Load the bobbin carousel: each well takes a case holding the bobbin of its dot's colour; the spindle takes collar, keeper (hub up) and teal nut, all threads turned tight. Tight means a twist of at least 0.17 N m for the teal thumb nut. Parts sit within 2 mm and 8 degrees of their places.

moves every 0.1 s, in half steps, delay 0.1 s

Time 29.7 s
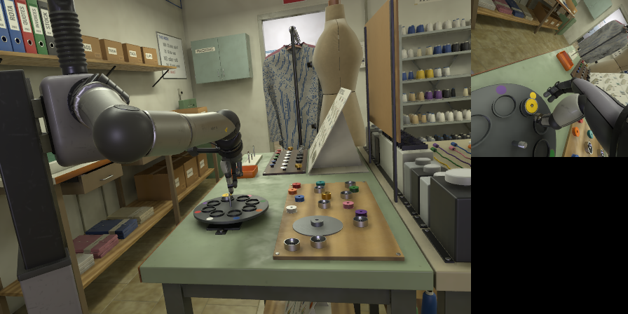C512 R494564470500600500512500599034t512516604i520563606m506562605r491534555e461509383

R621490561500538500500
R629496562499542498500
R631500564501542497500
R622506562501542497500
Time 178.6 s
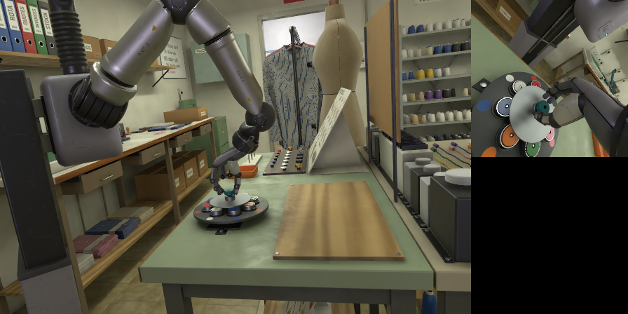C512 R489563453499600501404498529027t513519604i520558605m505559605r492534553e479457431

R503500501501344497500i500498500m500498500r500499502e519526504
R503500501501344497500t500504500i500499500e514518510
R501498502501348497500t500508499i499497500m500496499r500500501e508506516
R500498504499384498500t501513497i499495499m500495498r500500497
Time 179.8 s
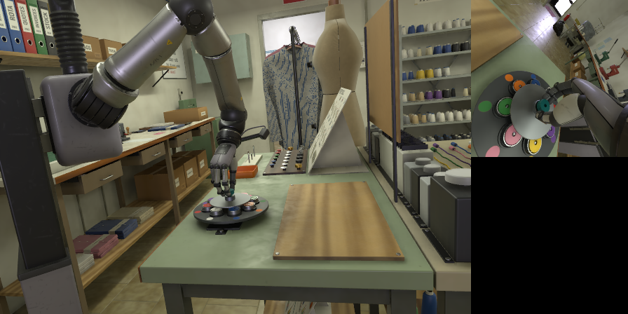C512 R490563453500600500452500412022t512522605i520557605m505556605r492534555e483462432

R498500501500624500500t501506499i499498500m500497499r500500499
R500498500500636500500t502511497i499496499m500496499r500500498
R500498500500638500500t502513496i499495498m500495498
R497498499500640500500t503511497r500500497
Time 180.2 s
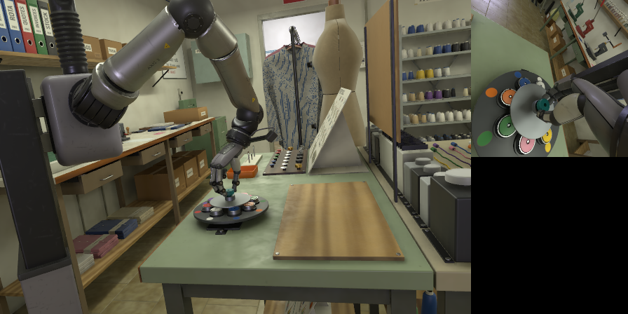C512 R490563453500600500407500462018t511525604i520555605m505554605r492534554e482465422

R497498499498640501500m500495498
R497498499498640501500t504512497i500494499m500494498r500500498
R497498499501640502500r500500498
R496498500501640502500r500500498e441476440
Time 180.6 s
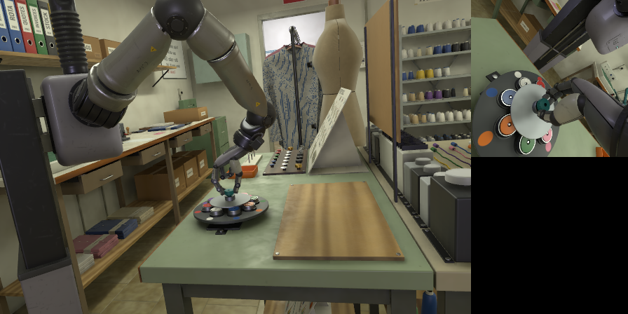C512 R490563453501600500408501539017t510525604i520555605m505554605r492534551e476466409

R495498503501640502500t505510498i499496499m500495499r500500498e443452474
R496498500498624501500t503506498i499498499m500497499r500500499e453444501
R497498499498582501500t502502500i500501500m499500500r500500501e471458511
R496498498497526499500t502500500i500502500m500502500e494474525
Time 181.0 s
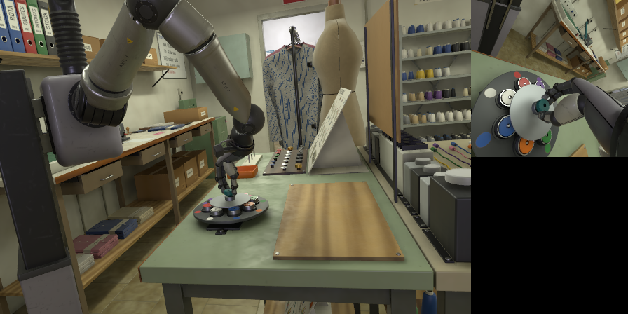C512 R490563453500600501452499588017t507524604i520554605m506554605r492534549e469460406

R497498499499464498500t503499500i500503500m500504500
R498498501500416500500t503498500i500504500m500504500e540504553
R499500503500388500500t502494500i500506500m500506500r500500501
R499500503500376500500t503494500r500500503
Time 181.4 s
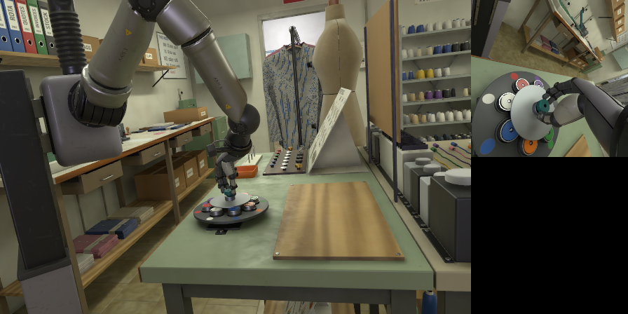C512 R490562453500600500441500581024t509521604i520558605m505558605r492534551e473458413

R499500503500372500500r500500504
R498498501500370500500t502499500
R498498501500370500500t501500500r500500502
R498498501498386501500
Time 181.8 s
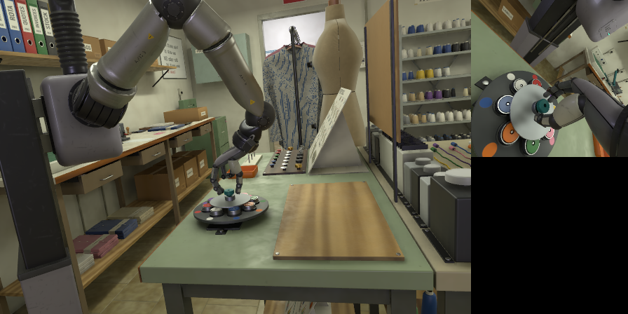C512 R490563453500600500402500521033t512516604i520562605m505562605r492534554e479460424

R499498503498424501500
hold
hold
hold
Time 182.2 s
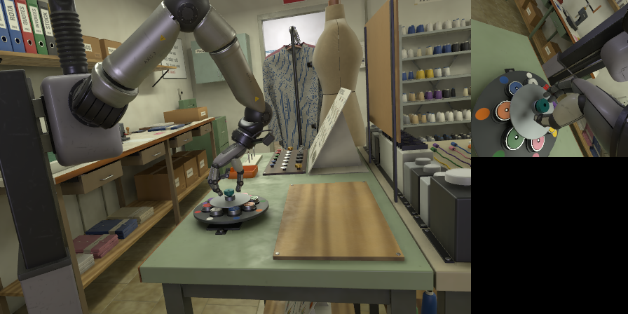C512 R490562453500600500402500479033t512516604i520562605m505562605r492534555e481460430

hold
Rt500503500i499498500m500498500
R498500501t501506499
Rt500502500i500499500
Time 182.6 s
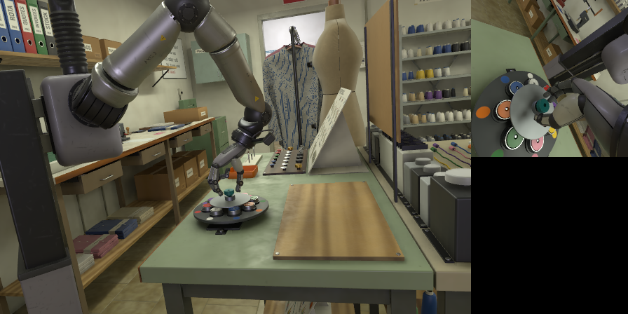C512 R490562453500600500402500478031t512518604i520561605m505561605r492534555e481460430

Rt501507499i500497500m500497499
Rt500499500i500499500m500499500
Rt500503500i500491500m500491500
Ri500491501m500494501
Ri500496500
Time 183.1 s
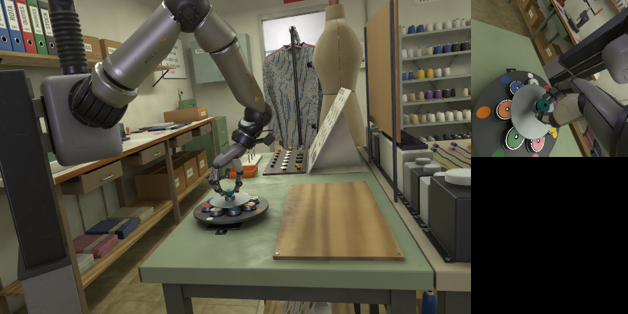C512 R490563453500600500402500478021t513522604i520556605m505555605r492534555e481460430

Ri500498499m500498499
Rt501514496i499493497m500493497r500500499
Rt502525491i498487495m499488494r500500497
Rt503529488i497484494m499486493
Rt504527488
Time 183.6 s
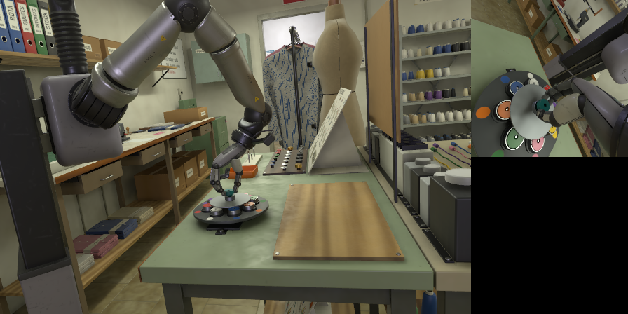C512 R490563453500600500402500478016t512525604i520554605m505553605r492534553e481460430

R498498501500508500500t504528488i498483494m500486494r500500498
R498498501500520500500i498483494r500500498
R498498501500530500500r500500498
R498498501500536500500
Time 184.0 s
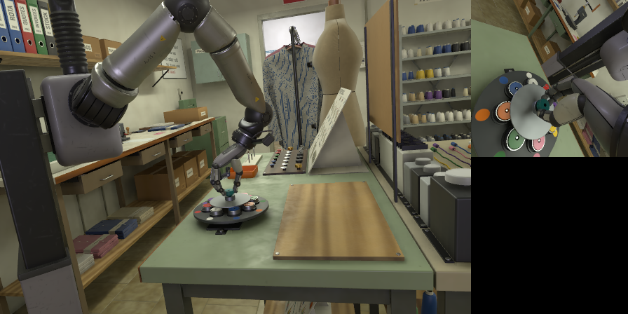C512 R490563453500600500401500487015t511525604i520553605m505552605r492534550e481461429

R498498501500536500500i497484494r500500498
R498498501500536500500
R499498503500536500500t508528488m499485493r500501498
R499498503500538500500
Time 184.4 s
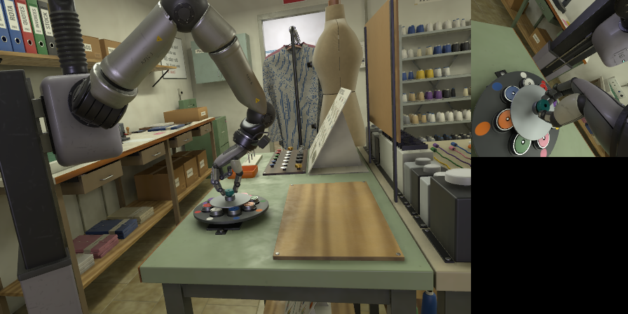C512 R490563453499600500400499507015t508525604i520552605m506553605r492534548e480461425

R499498503499538498500
R499498503499538498500t510528488r500501499
R499498503500536500500
R499498503502538499500t511528487r500501499
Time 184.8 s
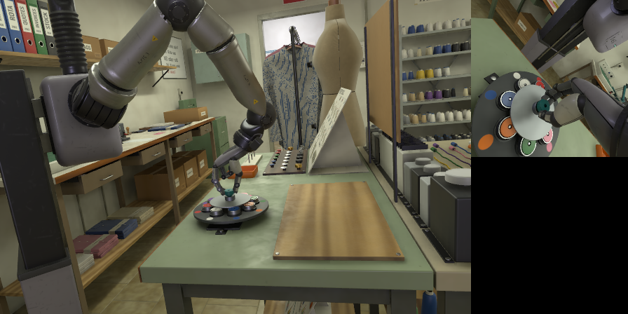C512 R490563453500600500404500528015t508525604i520552605m505553605r492535547e479461421

R499498503500538500500
R499498503500538500500
R499498503500536500500t512528487
R499498503500538500500
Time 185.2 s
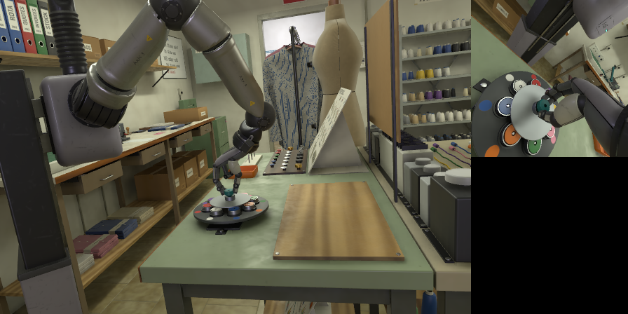C512 R490563453500600500411500545015t509525604i520552605m506553605r492536547e477461418

R499498503499538498500e486492485
R499498503499538498500
R499498503500538500500t513529487m499484492
R500498500500538500500
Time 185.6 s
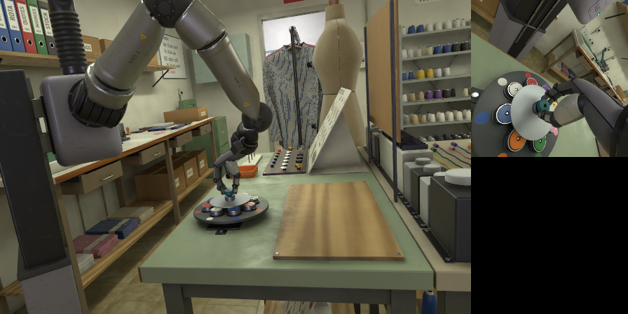C512 R490563453500600500422500562015t509525604i520552605m506553605r492536547e475460415

R500498500500538500500
R500498500500538500500
R500498500500538500500t515529486
R500498500500538500500
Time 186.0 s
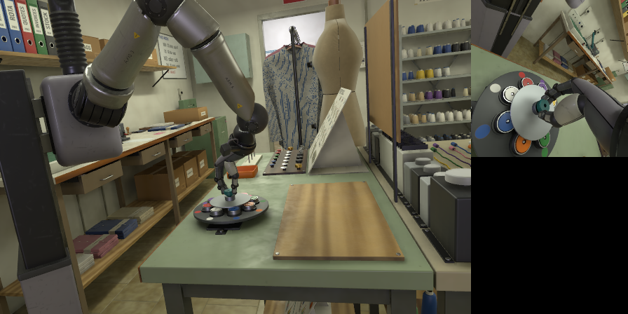C512 R490563453500600500436500577015t508525603i521552605m507553605r492536547e473459412

R498498501499538498500
R498498501499538498500t517529486m497483491
R498498501500530500500
hold
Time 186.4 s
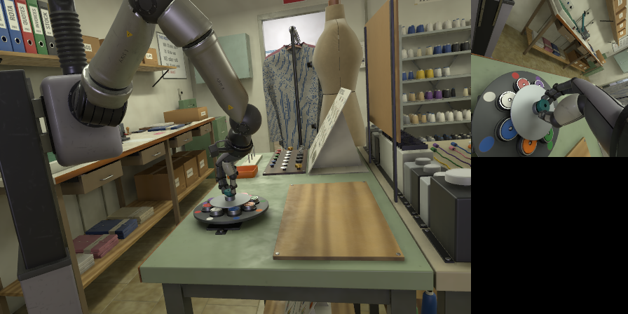C512 R490563453500600500453500588015t511525604i520551605m505554605r492536547e470458409

Rt509528487
Rt493520491i498488495m500484493
Rt491507499i498488496m501486494
Rt491504499i499489496
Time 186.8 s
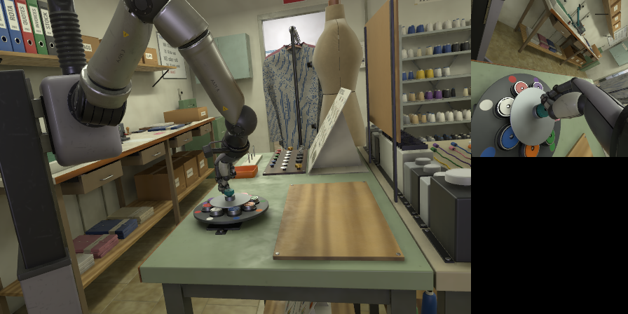C512 R488563453499600501458499591000t525547596i518547604m504550604r492536547e469458408

Rt493502500i499490496m500488494
Rt491492504i500498499m498495497r500499503
Rt489478508i501510501m498506500r500499506
Rt489471508i501514501m500512500r500499506
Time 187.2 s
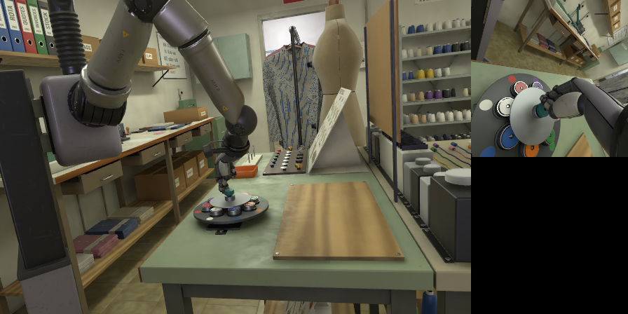C512 R489562453499600501458499591000t524544598i519549605m506552605r492535549e469458408

Rt490470507i501513500m500512500r500499505
Rt488468505m500508500r500499504
Rt487470503m500502500
Rt485476500
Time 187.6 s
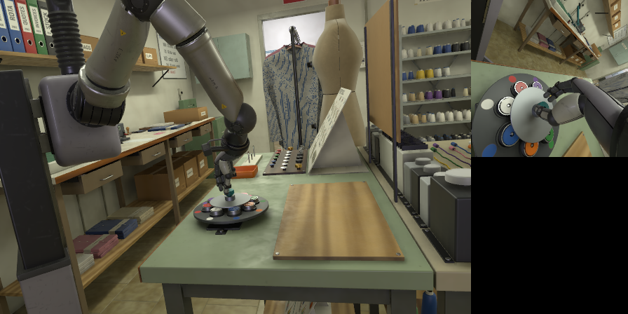C512 R489562453500600500459500591031t517519604i520562605m506563605r492534555e468458408

Rt496498500
Rt502508501
Rt504511501
hold
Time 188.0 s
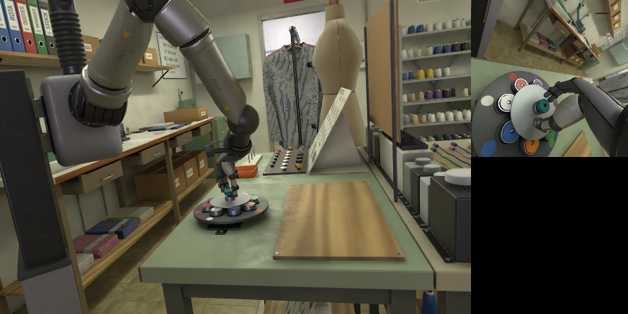C512 R490563453500600500458499591038t511512604i520562605m506562605r492534556e469458408

hold
hold
R499498503499458498500
R501498502499418498500e539510544
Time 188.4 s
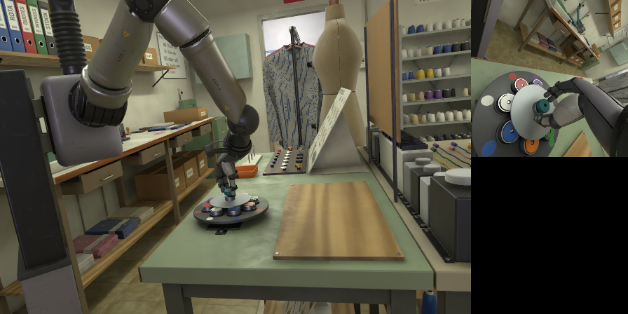C512 R490562453500600500454500589033t512516604i520562605m506562605r492534556e469458408

R501500502500386500500
R501500502498374501500
R499500503498370501500
R498498501500378500500e534506576
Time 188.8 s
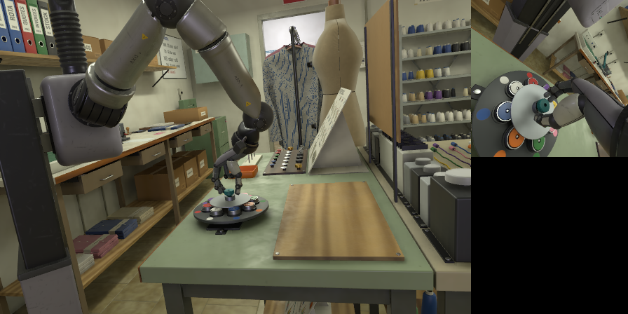C512 R490563453500600500408500540033t512516604i520562605m506562605r492534556e477461418

R497498502500412500500
hold
hold
hold
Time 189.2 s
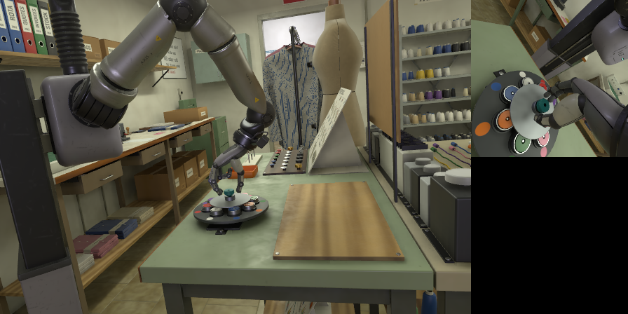C512 R490563453500600500400500503033t512516604i520562605m506562605r492534556e480461426

R500500500500498500500
hold
hold
Rt501502500m500499500
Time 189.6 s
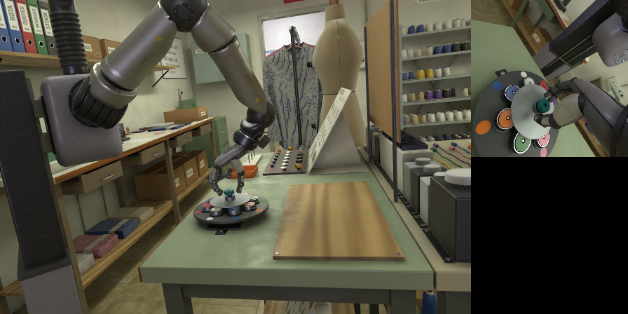C512 R490563453500600500400500502033t512516604i520562605m506562605r492534556e480461426

R497498502t501512498i500495500m499495499r500500498
Rt501503499i500499500m500499500r500500499
R498498504t501513497i499494499m500493498r500500499
Rt500496501i500500501m500500501r500500501
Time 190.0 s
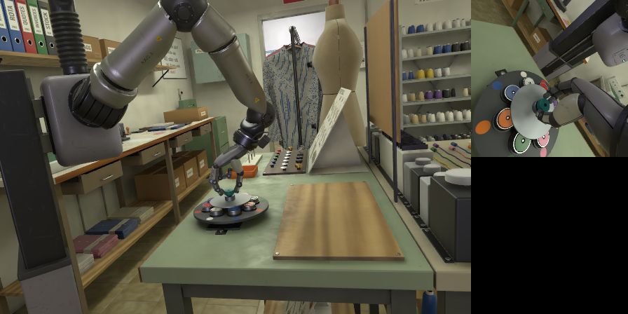C512 R490563453500600500400500502023t513523603i519559605m505559604r492534554e480461426

Ri500494501m500494501
Ri501492501m500497501
Ri500494500m500495500
Rt500501500i500498499m500499500
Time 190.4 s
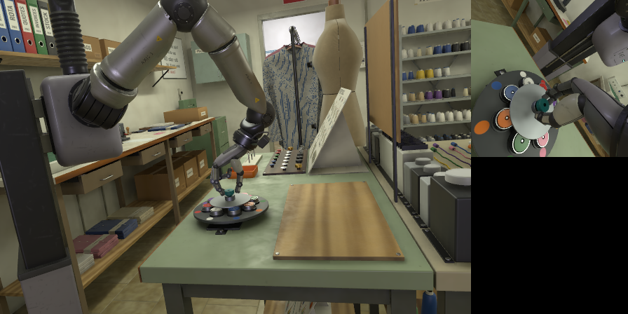C512 R490563453500600500400500502022t513519605i520554606m505554605r492534555e480461426

Rt501513497i499493497m500495498r500500499
Rt502524492i498488495m499490495r500500497
Rt503529488i497484494m499486493
Rt503527489i497484494
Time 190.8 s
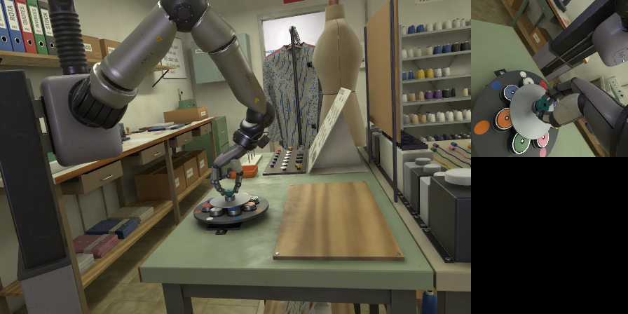C512 R490563453500600500400500502016t512524603i520554605m505553604r492534553e480461426

R500498500500506500500t504524491m500488494r500500498
R500498500500518500500t505526490i498483494m500486494r500500498
R500498500500528500500t505526489r500500498
R500498500500534500500r500500498
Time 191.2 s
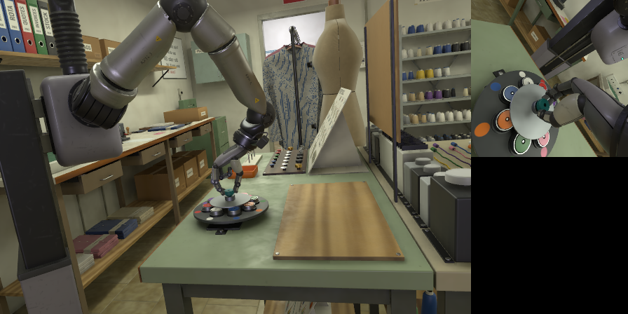C512 R490563453500600500400500509016t510525604i520553605m506553605r492534551e480461424

R500498500500538500500t506526489r500500498
R501498502500538500500
R501498502500538500500t509526489m498485493r500501498
R501498502500538500500
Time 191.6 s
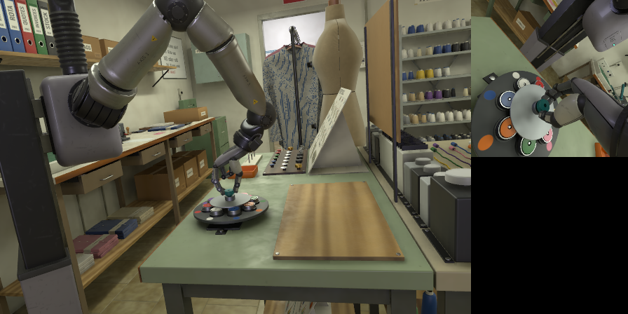C512 R490563453500600500404500529016t507525603i520552605m506554605r492534549e479461421

R501498502499538498500t512527489m498484492
R500498504499538498500
R500498504500538500500r500501499
R502498503500540500500
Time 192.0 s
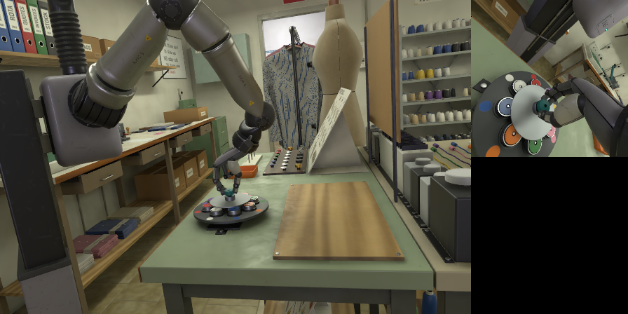C512 R490563453500600500412500548015t509525603i521552605m505553605r492535547e477461417

R502498503500540500500t512527488
R502498503500540500500
R503498505500532500500
R503498505500522500500
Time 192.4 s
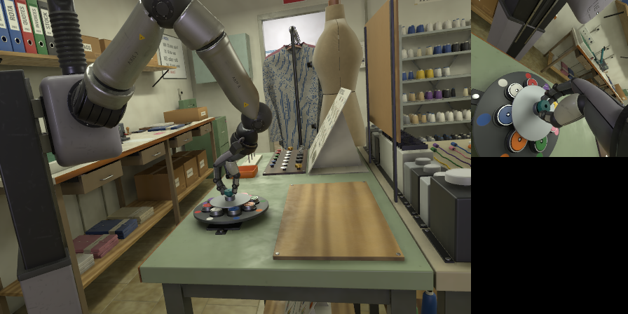C512 R490563452500600500423500563014t508525603i521551605m505554605r492536547e475460414

Rt515527488r500501500
hold
hold
Rt513521492i497489496m499487494
Rt505507499i499496499m500495499
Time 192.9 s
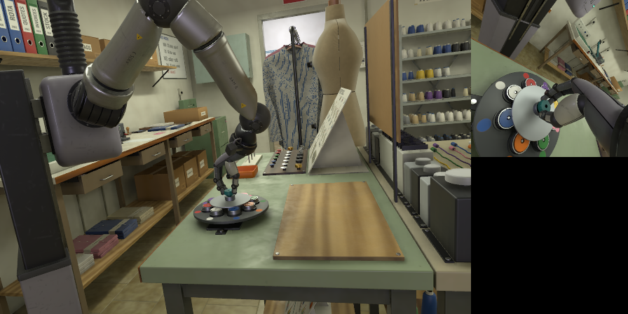C512 R490563452499600500427500568015t507525603i521551605m505554605r492537547e474460413

Rt500499500i500501500m500501500
Rt500498500i500502500m500502500
Rt501497500i500503500m500503500
Rt501496500i499503500m500504500
Rt503493501i500508500m500505500r500498504
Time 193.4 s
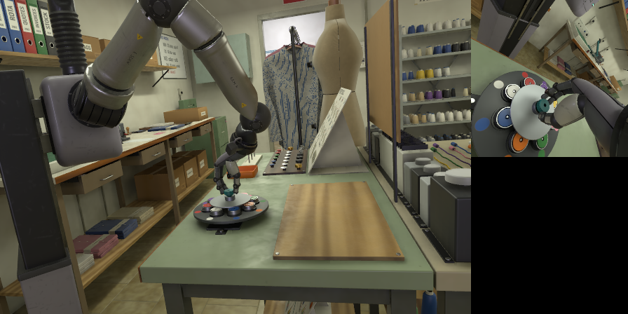C512 R490563453500600500427500569022t507522603i522555605m505558606r492537547e474460413

Rt504495501i499509500r500499504
Ri498506500r500499504
Rt503499501i498501500r500499505
R497496502t502497500i499502500m500503500
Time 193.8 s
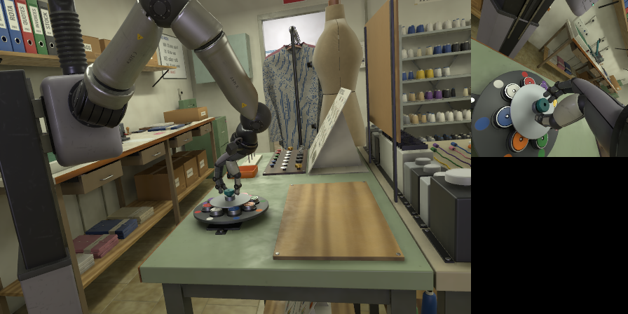C512 R490563453500600500427500569033t511517604i520563606m505561606r492535552e474460413

R498486501t501496500m500504500r500499503
R498470501500502500500
R500446500500508500500t500490500i500510500m500510500r500500501
R503426498500518500500t500486500i500515500m500514500e451452498
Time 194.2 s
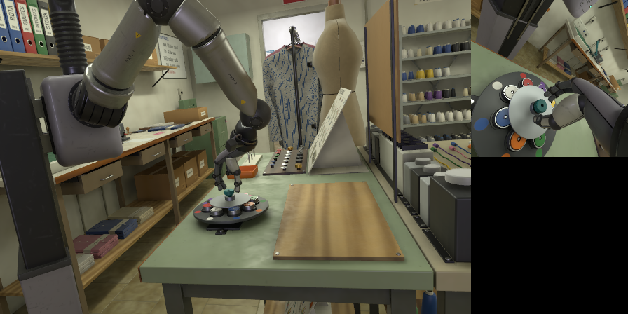C512 R490559453500600500428500570042t512512605i520567606m505567606r492534555e471457413

R512406490500528500500e439434515
R525394480500536500500e431426534
R541398467500540500500e441434545
R555412456500542500500e459448552
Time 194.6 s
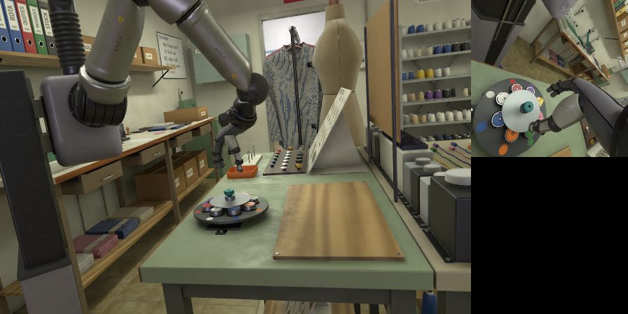C512 R494543450500600500442500581066t512500605i520579606m505579606r492534555e461446417

R559438451500542500500e482468547
R557464455500542500500e500484540
R544484465499538498500e509494532
R530496476499532498500e510498531
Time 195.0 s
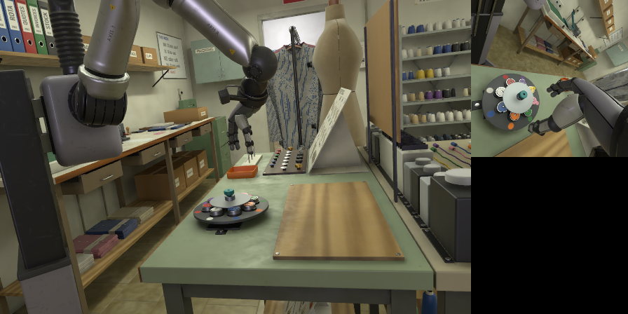C512 R503535442500600501463499593067t512500604i520579606m505579606r492534555e459442424

R516500488
hold
R502500499500504500500
hold
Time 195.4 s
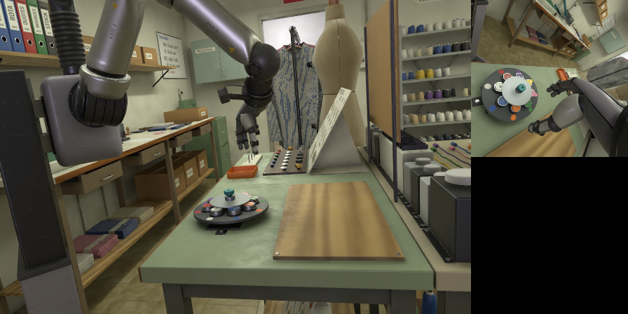C512 R505535440500600500471500596067t512500604i520579606m505579606r492534555e460442426

hold
hold
hold
hold
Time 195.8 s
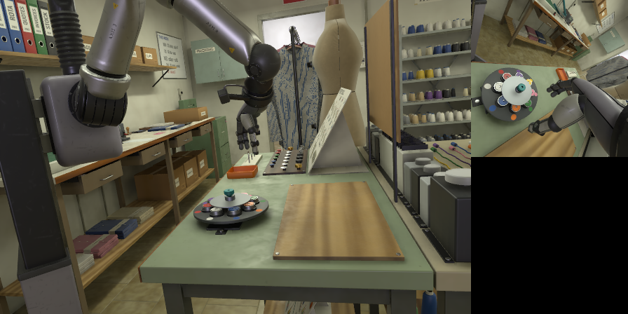C512 R505535440500600501472500596067t512500604i520579606m505579606r492534555e460442426

hold
hold
hold
hold
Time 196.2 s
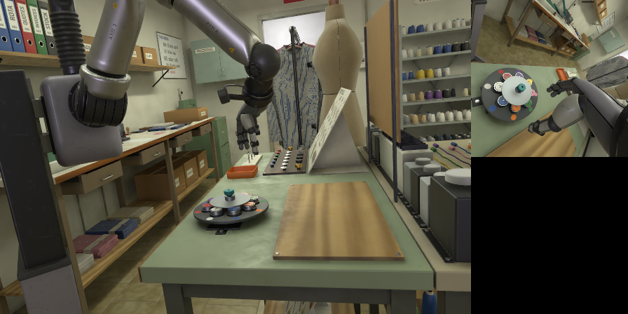C512 R505535440500600501471500596067t512500604i520579606m505579606r492534555e460442426

done
